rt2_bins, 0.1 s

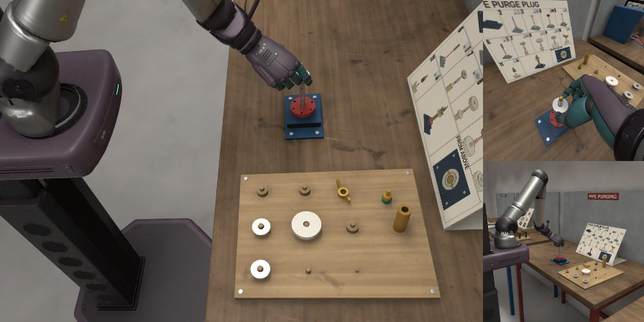R 526 181 990, 41 31 -86, 61 -80 0, 19, tips 14 23 124, 16 69 125, 6 45 62, -10 43 56, -22 42 51. Base. Camera 519 -558 1689, -13 59 -80, 99 5 -13

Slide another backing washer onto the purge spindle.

0 128 128 121 124 134 128 246 129 128 128 128 128 128 128 128 128 128 128 128 128 128 128 128 128 128
